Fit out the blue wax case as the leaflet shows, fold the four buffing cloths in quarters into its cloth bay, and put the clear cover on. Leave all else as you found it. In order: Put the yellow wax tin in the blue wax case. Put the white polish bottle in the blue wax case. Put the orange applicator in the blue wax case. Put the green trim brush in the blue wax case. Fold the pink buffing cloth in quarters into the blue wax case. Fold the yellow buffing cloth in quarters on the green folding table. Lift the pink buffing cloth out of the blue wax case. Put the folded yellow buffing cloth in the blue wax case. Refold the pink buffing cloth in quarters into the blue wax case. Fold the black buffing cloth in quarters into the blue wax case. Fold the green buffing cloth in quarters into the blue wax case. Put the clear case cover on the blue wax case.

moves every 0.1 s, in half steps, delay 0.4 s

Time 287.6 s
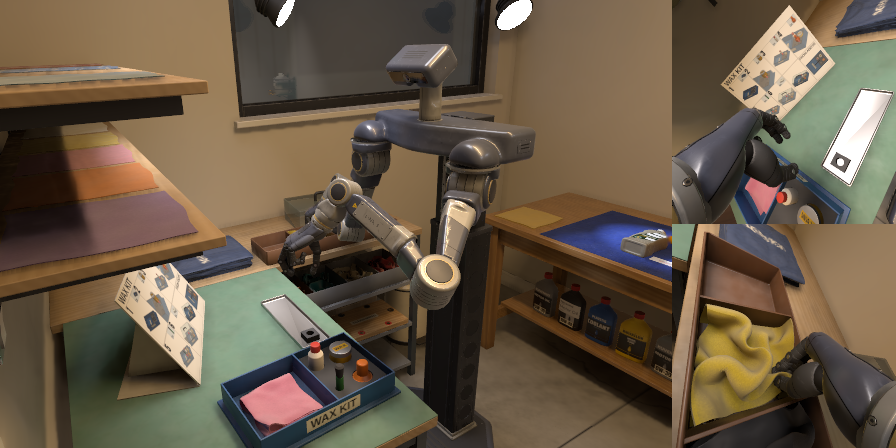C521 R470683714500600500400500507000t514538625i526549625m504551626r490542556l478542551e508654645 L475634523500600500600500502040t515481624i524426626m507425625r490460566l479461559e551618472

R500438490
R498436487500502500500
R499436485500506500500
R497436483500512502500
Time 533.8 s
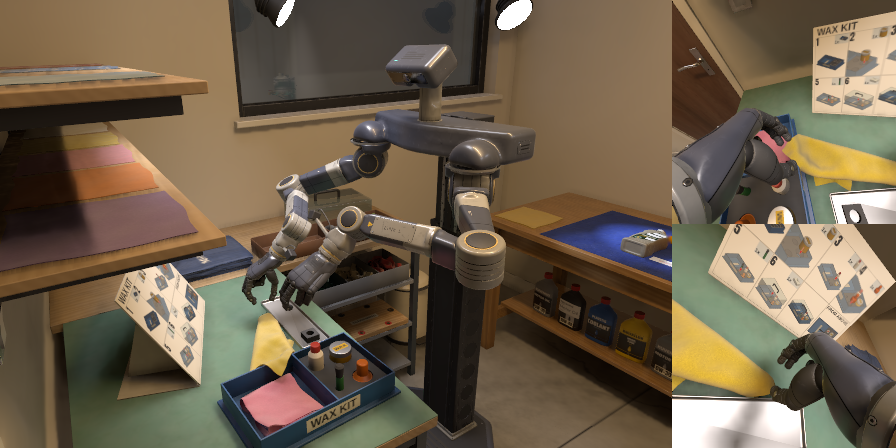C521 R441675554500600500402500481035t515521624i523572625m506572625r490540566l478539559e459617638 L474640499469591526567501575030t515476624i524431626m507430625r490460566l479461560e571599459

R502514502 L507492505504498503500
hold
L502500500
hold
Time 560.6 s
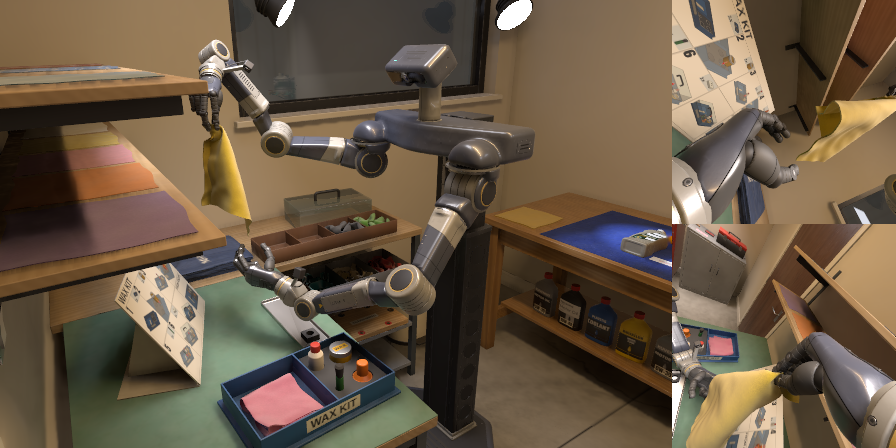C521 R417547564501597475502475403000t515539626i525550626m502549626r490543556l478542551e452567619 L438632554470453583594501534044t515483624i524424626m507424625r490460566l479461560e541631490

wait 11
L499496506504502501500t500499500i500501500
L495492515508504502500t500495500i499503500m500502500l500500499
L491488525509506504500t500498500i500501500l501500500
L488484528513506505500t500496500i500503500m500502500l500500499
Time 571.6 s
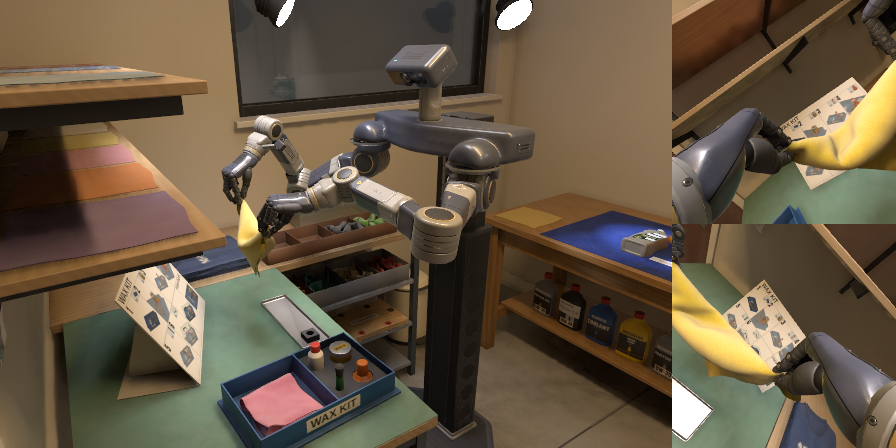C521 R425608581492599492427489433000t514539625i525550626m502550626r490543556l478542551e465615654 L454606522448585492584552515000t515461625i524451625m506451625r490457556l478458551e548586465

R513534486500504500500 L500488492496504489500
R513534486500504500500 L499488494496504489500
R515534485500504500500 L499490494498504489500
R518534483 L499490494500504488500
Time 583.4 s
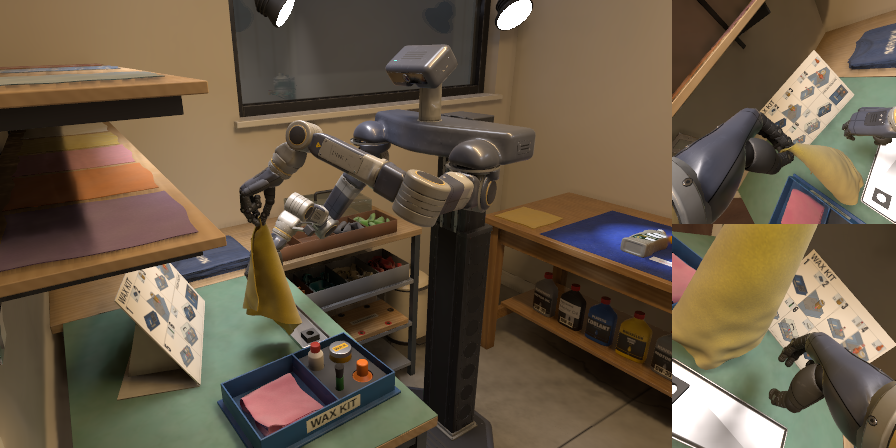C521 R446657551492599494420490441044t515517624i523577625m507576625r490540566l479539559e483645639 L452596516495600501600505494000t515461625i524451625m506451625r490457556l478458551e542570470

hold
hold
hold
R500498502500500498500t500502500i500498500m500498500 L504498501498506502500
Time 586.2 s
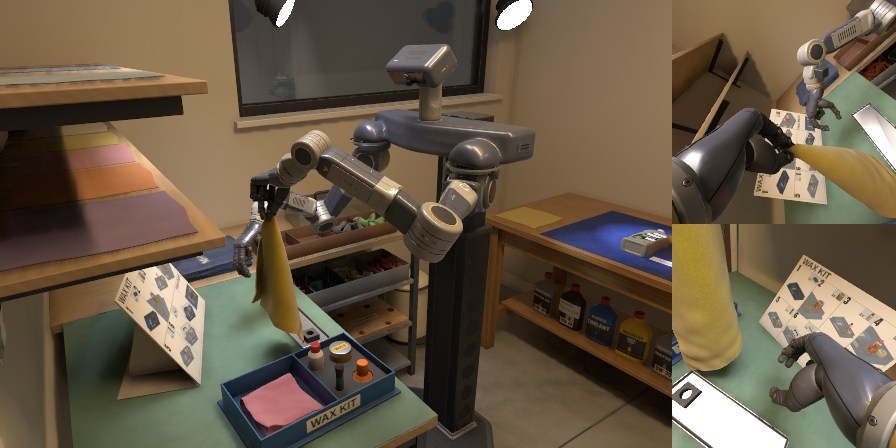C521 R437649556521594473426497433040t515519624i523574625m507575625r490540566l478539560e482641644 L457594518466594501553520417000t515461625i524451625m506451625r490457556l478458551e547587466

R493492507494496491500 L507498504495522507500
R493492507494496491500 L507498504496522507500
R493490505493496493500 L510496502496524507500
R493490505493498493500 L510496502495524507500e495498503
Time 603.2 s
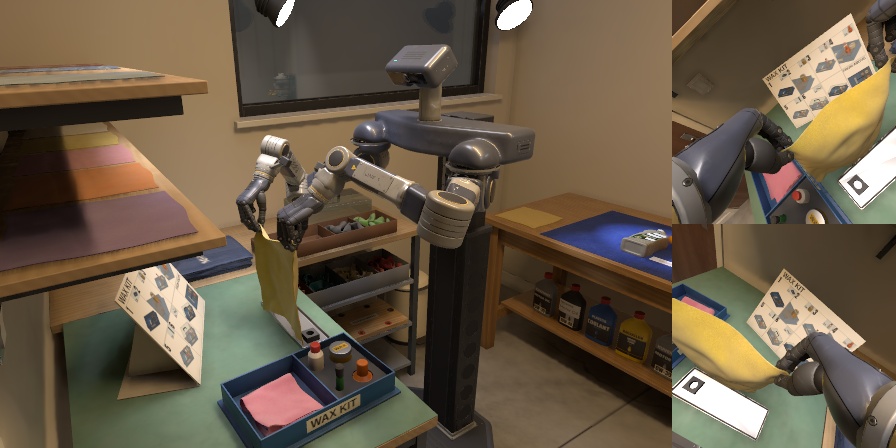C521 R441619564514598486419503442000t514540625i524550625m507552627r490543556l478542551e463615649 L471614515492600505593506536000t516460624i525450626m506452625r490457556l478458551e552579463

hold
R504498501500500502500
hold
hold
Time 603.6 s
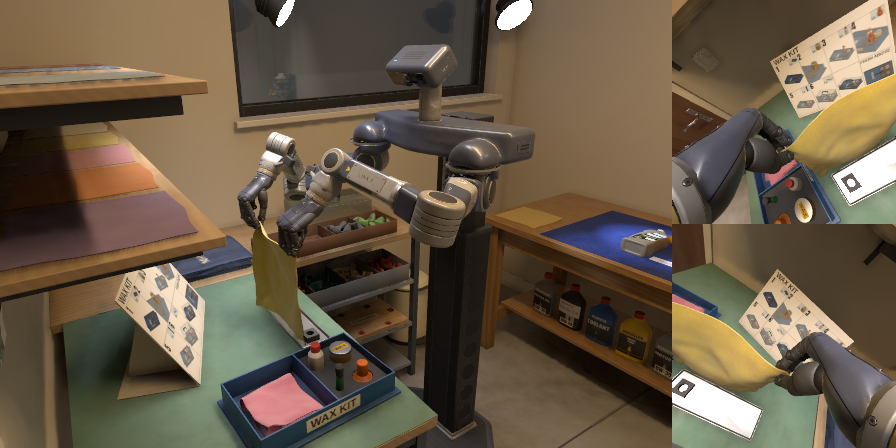C521 R441617564508599488417501445000t514540625i524550625m507552627r490543556l478542551e461613648 L471617515495600507587500549000t516460624i525450626m506452625r490457556l478458551e548579465

R502500500
hold
hold
hold
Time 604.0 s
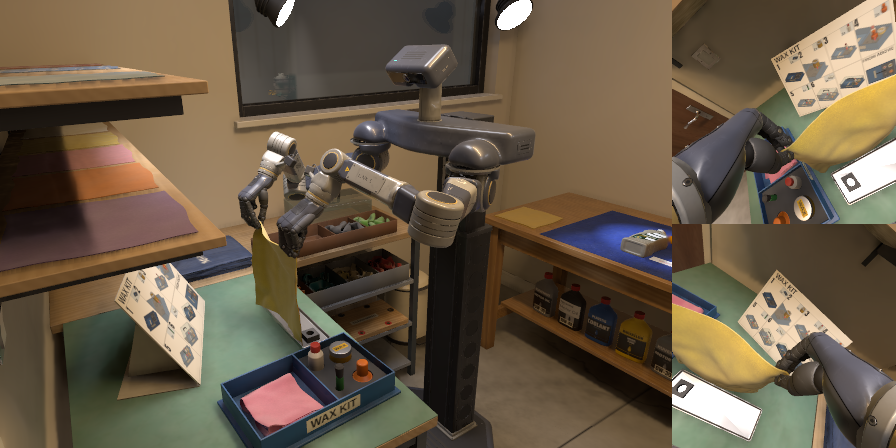C521 R441617564508599488417500445000t514540625i524550625m507552627r490543556l478542551e461613648 L471617515496600507587500549000t516460624i525450626m506452625r490457556l478458551e548579465

hold
hold
hold
hold
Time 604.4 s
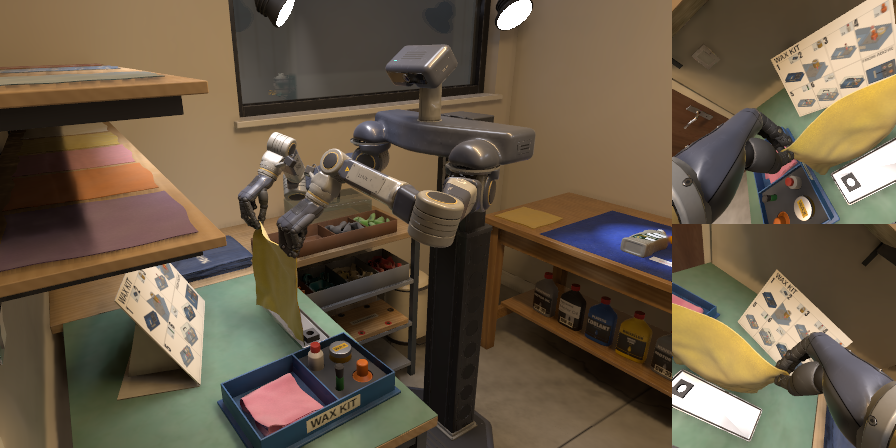C521 R441617564508599488417500445000t514540625i524550625m507552627r490543556l478542551e461613648 L471617515496600507587500549000t516460624i525450626m506452625r490457556l478458551e548579465

hold
hold
hold
hold
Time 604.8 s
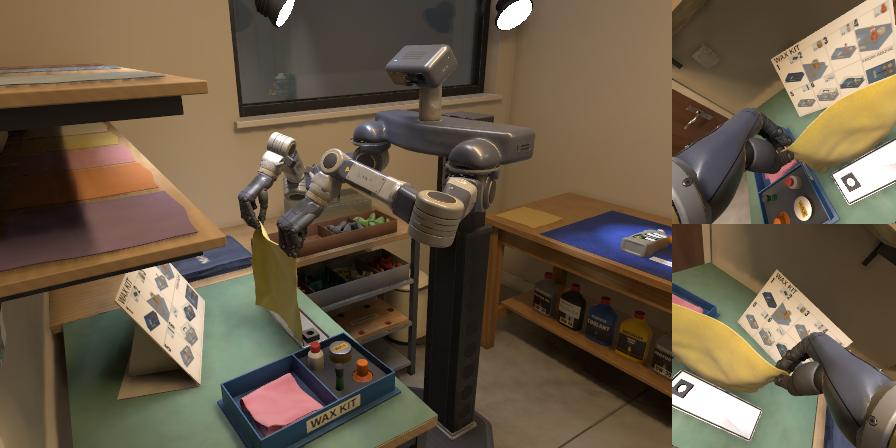C521 R441617564508599488417500445000t514540625i524550625m507552627r490543556l478542551e461613648 L471617515496600507587500549000t516460624i525450626m506452625r490457556l478458551e548579465

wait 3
R498504500 L498506498
R492512500 L493512495e498502502
R486520499 L489518494e498508500
R484522497 L485522493e496512501
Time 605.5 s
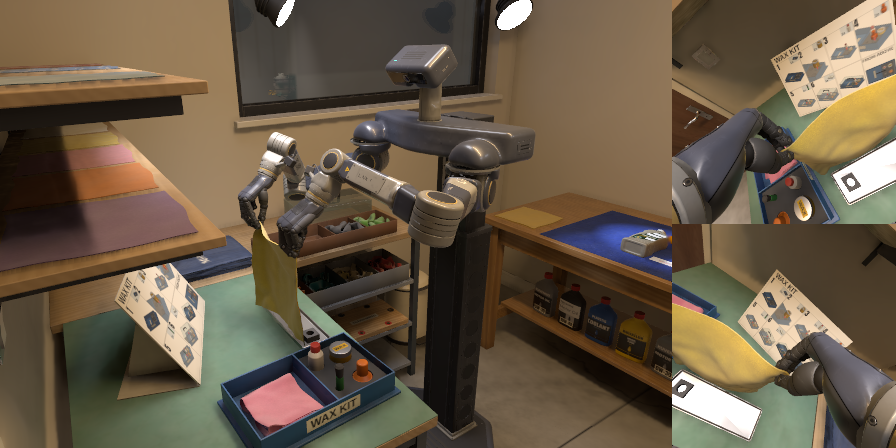C521 R441617564508599488417500445000t514540625i524550625m507552627r490543556l478542551e461613648 L471617515496600507587500549000t516460624i525450626m506452625r490457556l478458551e548579465

R483526495 L484526491e496514501
R481528492 L482528488e496518501
R484526491 L482526488e496518501
R484524491 L484524491e496514501
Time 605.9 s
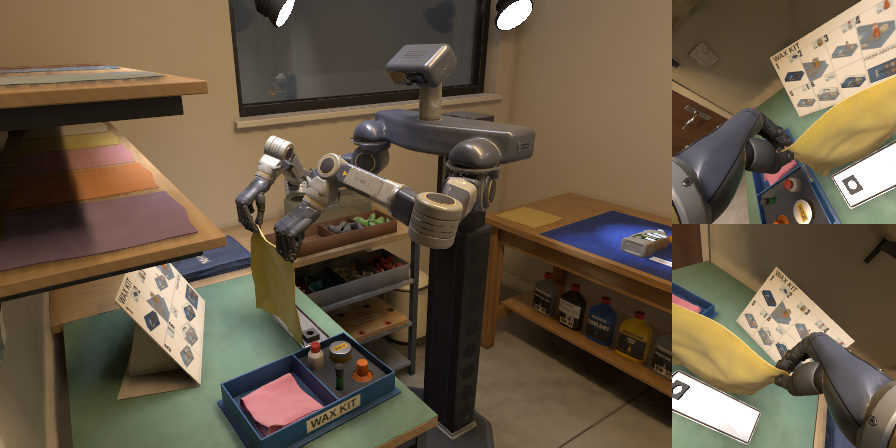C521 R438621564508599488417500445000t514540625i524550625m507552627r490543556l478542551e463615649 L469621513496600507587500549000t516460624i525450626m506452625r490457556l478458551e548580465

R484524489 L484524489
R484526489 L484524487
R484524487 L484524487
R482520488 L482524488
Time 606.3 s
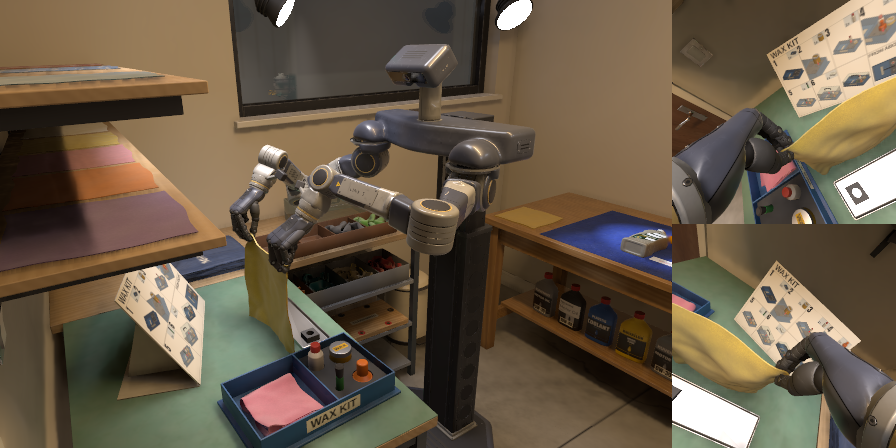C521 R433628562508599488417500445000t514540625i524550625m507552627r490543556l478542551e464618648 L464628511496600507587500549000t516460624i525450626m506452625r490457556l478458551e547584466

R480522488 L482522488
R480524486e496502491 L480522488
R480524486 L482522488
R480522488 L482522488e493508505
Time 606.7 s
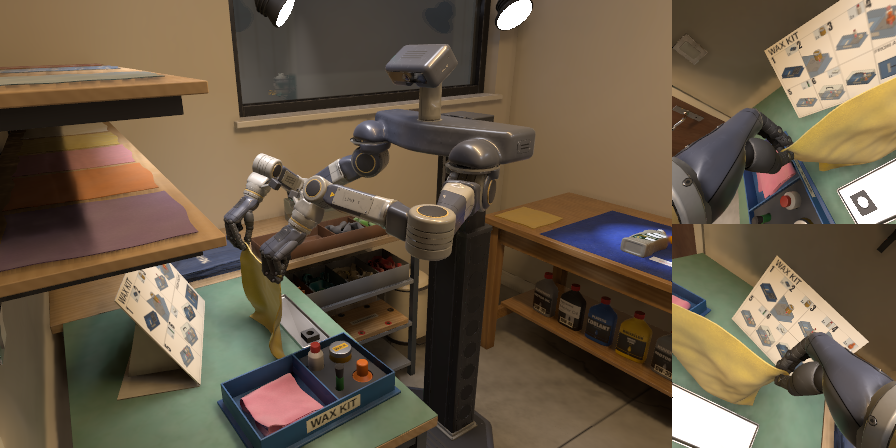C521 R429633559508599488417500445000t514540625i524550625m507552627r490543556l478542551e465621646 L460633508496600507587500549000t516460624i525450626m506452625r490457556l478458551e546587466

R482522488 L482522486
R484520489 L482522486
R482520486 L482522486
R480522486 L482522488
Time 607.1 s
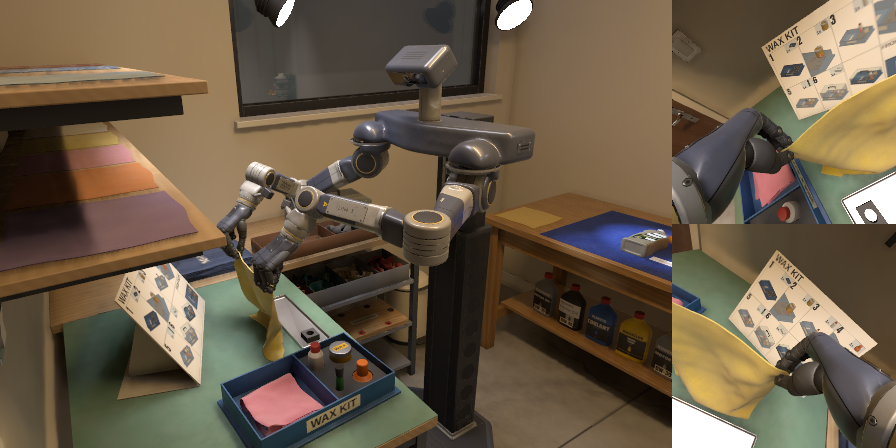C521 R424638556508599488417500445000t514540625i524550625m507552627r490543556l478542551e464622645 L455638505496600507587500549000t516460624i525450626m506452625r490457556l478458551e544590467

R480522488 L482524488
R482522488 L480522486
R482522488 L482520486
R480522488 L482522488
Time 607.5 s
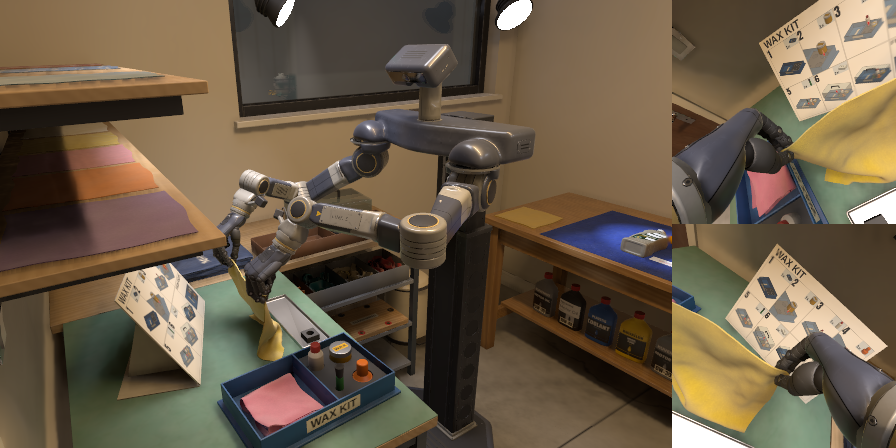C521 R419643553508599489417500445000t514540625i524550625m507552627r490543556l478542551e464623642 L451643502496600507587500549000t516460624i525450626m506452625r490457556l478458551e543592468

R480522486 L482522488e486504509
R480522486 L480522486
R482522488 L480522486
R482520488 L482522488
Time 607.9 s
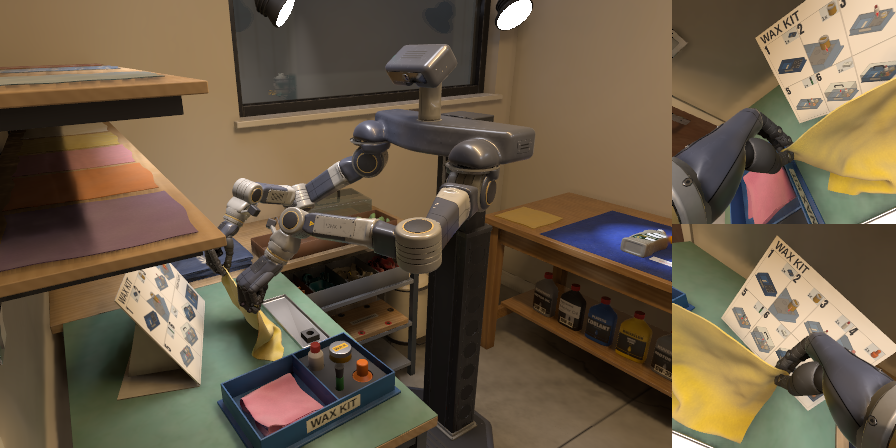C521 R414649551508599488417500445000t514540625i524550625m507552627r490543556l478542551e464624639 L446649500496600507587500549000t516460624i525450626m506452625r490457556l478458551e541595470

R482520488e493494484 L484522489
R482520488 L484522489
R486516489 L485516491
R491510494 L491510492
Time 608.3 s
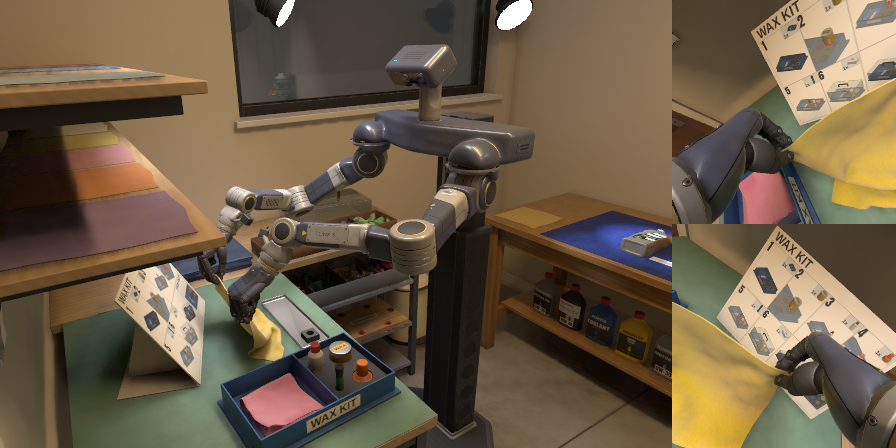C521 R410654548508599488417500445000t514540625i524550625m507552627r490543556l478542551e463624636 L441654497496600507587500549000t516460624i525450626m506452625r490457556l478458551e539597472

R498504498
L502500500
hold
hold
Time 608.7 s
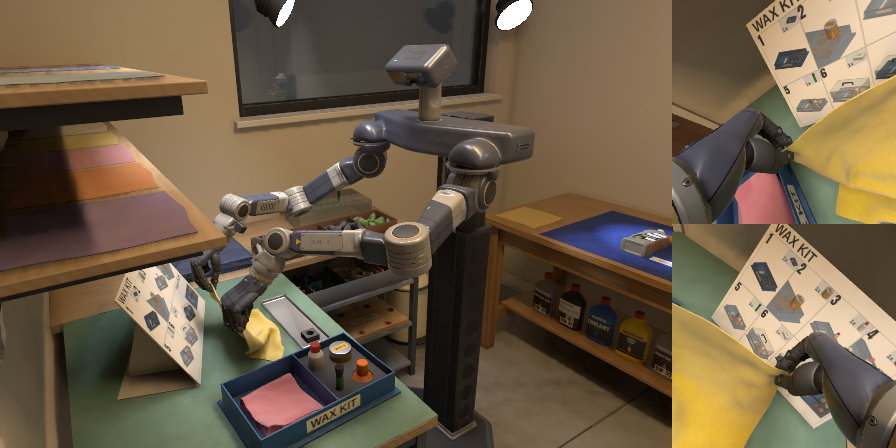C521 R406658546508599488417500445000t514540625i524550625m507552627r490543556l478542551e462624633 L438658494496600507587500549000t516460624i525450626m506452625r490457556l478458551e537599474

hold
hold
hold
hold
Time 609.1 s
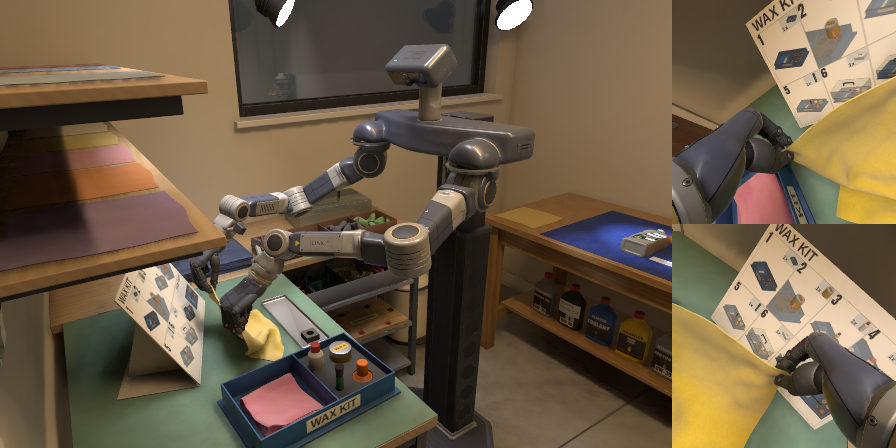C521 R406658545508599488417500445000t514540625i524550625m507552627r490543556l478542551e462624633 L438658494496600507587500549000t516460624i525450626m506452625r490457556l478458551e537599474

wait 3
R507490504 L507490504
R513482507 L515482507
R518476510 L518476510
R522472512 L522472512
R524472515 L524470513
R522472512 L524470513e508484491
R522470512 L522470512e508482491
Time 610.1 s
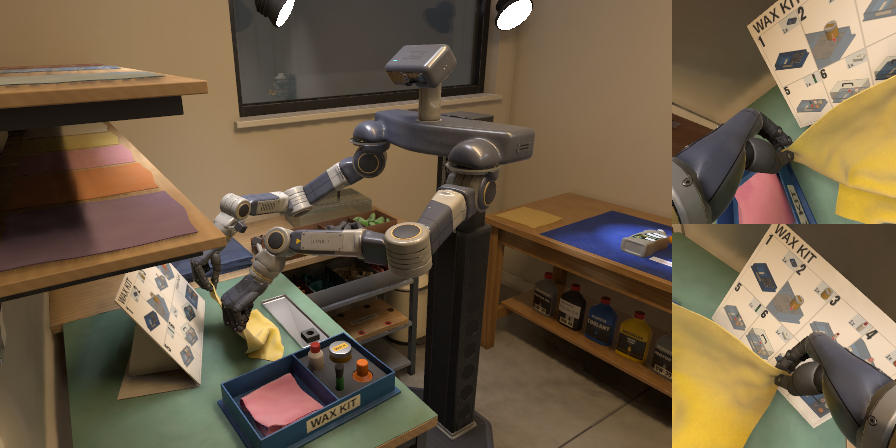C521 R408656546508599488417500445000t514540625i524550625m507552627r490543556l478542551e463624635 L439656495496600507587500549000t516460624i525450626m506452625r490457556l478458551e538598473

R522470512 L522472512e505482493
R524470513 L524472513
R524470513 L524472513
R524472513e496486511 L522470512
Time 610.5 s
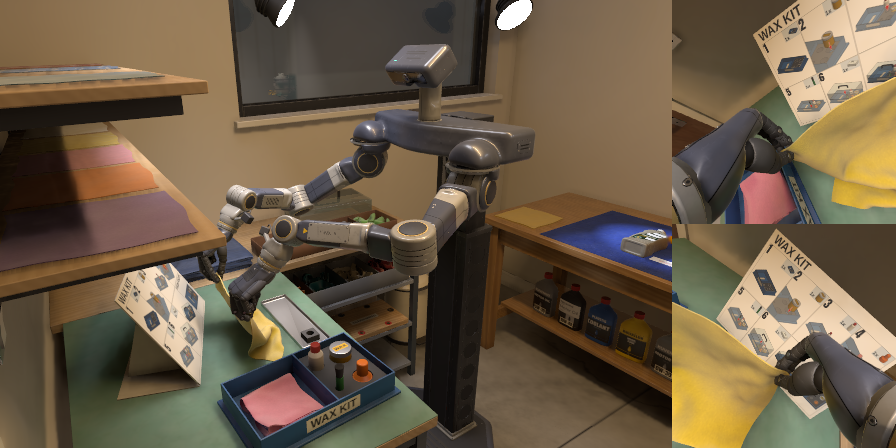C521 R412650549507599488416500445000t514540625i524550625m507552627r490543556l478542551e463623638 L444649498495600507587501549000t516460624i525450626m506452625r490457556l478458551e540595470

R522472512 L522470512
R522472514 L524470513
R522470512 L524470513
R524470511 L524472513
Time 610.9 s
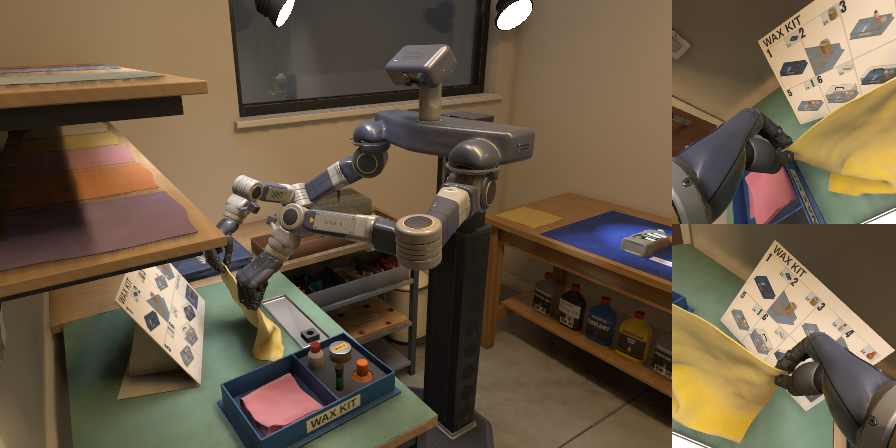C521 R417644552507599488416500445000t514540625i524550625m507552627r490543556l478542551e463622641 L448643501495600507587501549000t516460624i525450626m506452625r490457556l478458551e542592469

R522472512 L522472512
R518478510 L518476510
R513484507 L513484507
R509490504 L507492504
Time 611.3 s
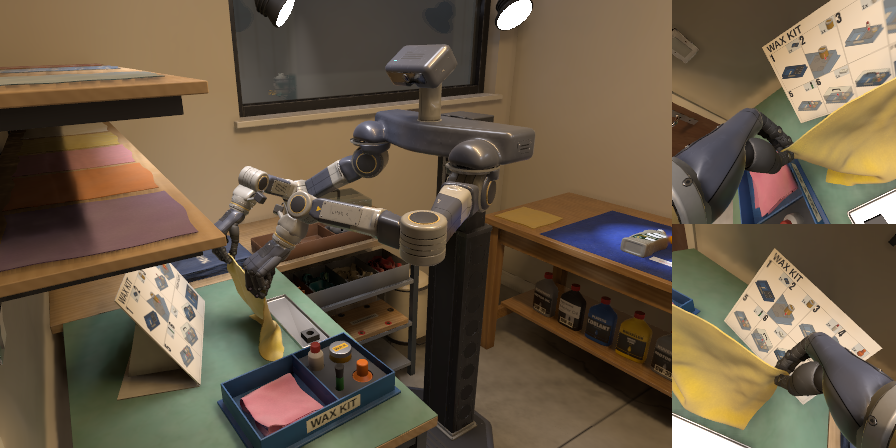C521 R421638555507599488417500445000t514540625i524550625m507552627r490543556l478542551e463620643 L453637504495600507587501549000t516460624i525450626m506452625r490457556l478458551e544589467

hold
hold
hold
hold
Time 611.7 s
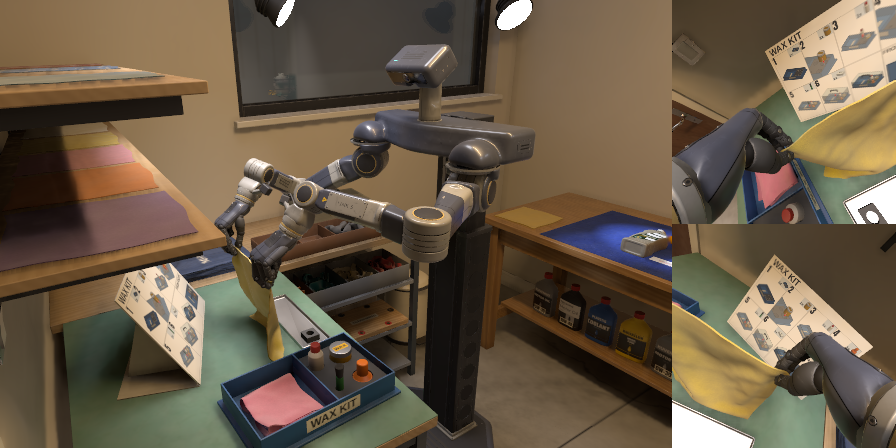C521 R424633557507599488417500445000t514540625i524550625m507552627r490543556l478542551e463619644 L456633506495600507587500549000t516460624i525450626m506452625r490457556l478458551e545588467

hold
hold
hold
hold
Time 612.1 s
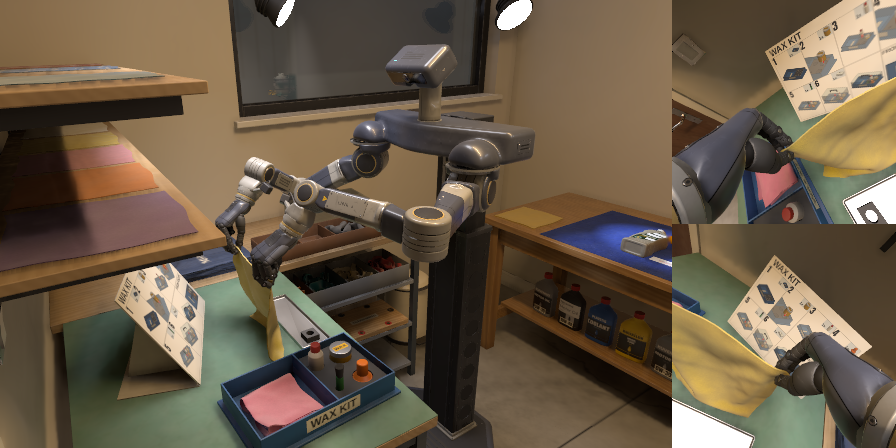C521 R424633557508599488417500445000t514540625i524550625m507552627r490543556l478542551e463619644 L456633506496600507587500549000t516460624i525450626m506452625r490457556l478458551e545588467

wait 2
R506498501 L507494504
R507496504 L511492506e500490500
R509494506 L515488507
R511494506 L519486508
R513494507 L522484511
R513492507 L522484512
R513494507 L520484512
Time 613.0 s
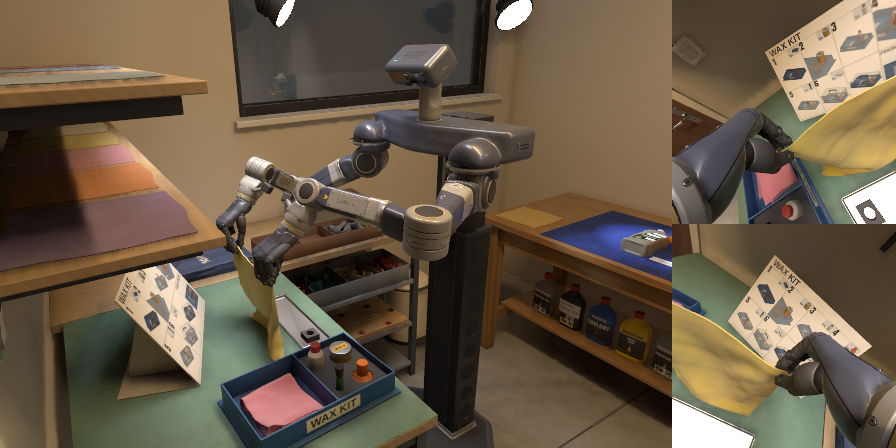C521 R425633557508599488417500445000t514540625i524550625m507552627r490543556l478542551e463619645 L458632507496600507587500549000t516460624i525450626m506452625r490457556l478458551e545586466

R511496504 L518486510
R507496504 L515488509
R507496504 L511492506
hold
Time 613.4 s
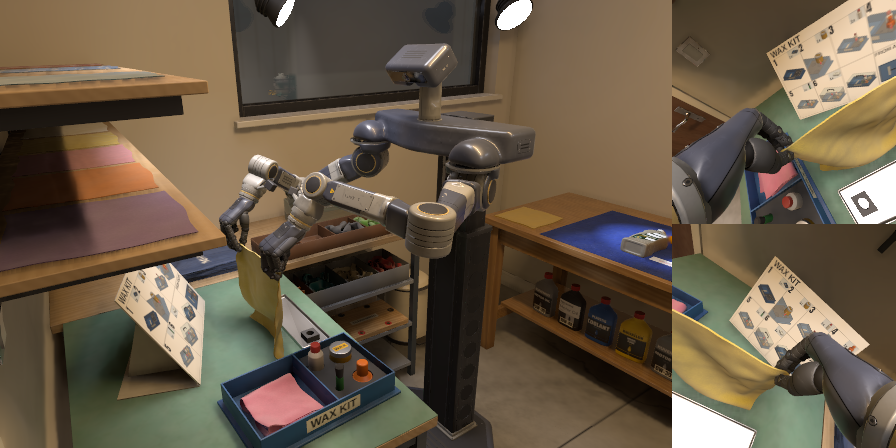C521 R428632559508599488417500445000t514540625i524550625m507552627r490543556l478542551e464619646 L462628509495600507587501549000t516460624i525450626m506452625r490457556l478458551e546585466

hold
R502498500
hold
hold
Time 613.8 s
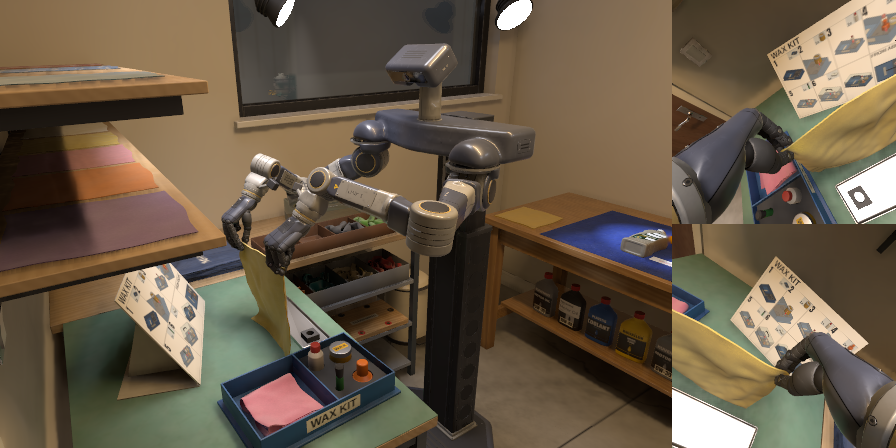C521 R429631559508599488417500445000t514540625i524550625m507552627r490543556l478542551e464620646 L464627510496600507587500549000t516460624i525450626m506452625r490457556l478458551e547584466

hold
hold
hold
hold
